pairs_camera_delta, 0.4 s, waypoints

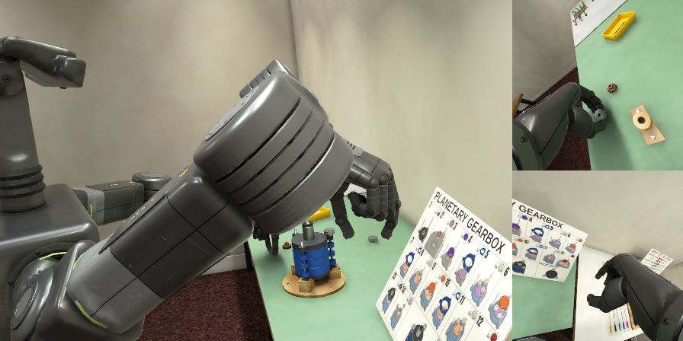R 151 80 735, 12 96 24, 94 -3 -35, 21, tips 15 22 124, 15 72 126, 6 44 74, -10 40 66, -22 39 59. L 51 224 1543, 13 96 24, 19 22 -96, 19, tips 15 -30 124, 24 -64 125, 6 -64 125, -9 -41 58, -21 -40 53. Base. Camera 628, -12 -96 -24

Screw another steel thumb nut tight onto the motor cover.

R: position x=+0 y=+0 z=+1 grip=-1 thumb thumb_x=+0 thumb_y=+0 thumb_z=+0 index index_x=+0 index_y=-1 index_z=+0 middle middle_x=+0 middle_y=+0 middle_z=+0 ring ring_x=+0 ring_y=+0 ring_z=+0 little little_x=+0 little_y=-1 little_z=-1 | L: position x=+6 y=-17 z=-23 grip=-14 thumb thumb_x=+1 thumb_y=-12 thumb_z=-3 index index_x=+0 index_y=+5 index_z=-1 middle middle_x=+1 middle_y=+4 middle_z=-1 ring ring_x=-1 ring_y=-1 ring_z=-1 little little_x=+0 little_y=-1 little_z=-2 | base forward=+0 left=+0 turn_left=+0.0
